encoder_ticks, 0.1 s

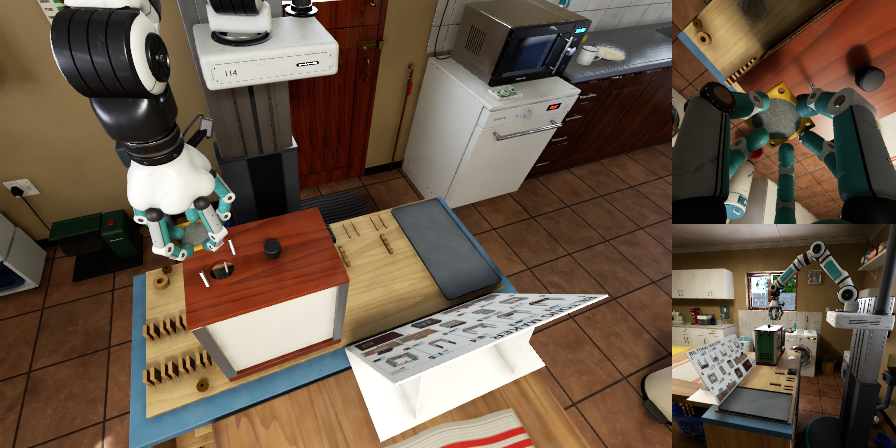R joints 18 30 97 0 53 -20, 589 -174 374, 0 0 -100, 100 4 0, 48, tips 0 -36 146, 29 -8 145, 13 26 144, -16 26 145, -23 -8 142. Torso joints 987. Base. Camera 940 -98 757, -60 25 -76, 35 94 4
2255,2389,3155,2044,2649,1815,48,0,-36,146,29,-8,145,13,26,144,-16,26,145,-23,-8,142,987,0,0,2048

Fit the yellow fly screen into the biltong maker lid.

2232,2424,3107,2048,2659,1864,33,0,-25,143,20,-6,141,13,18,141,-13,18,141,-20,-7,140,987,0,0,2048
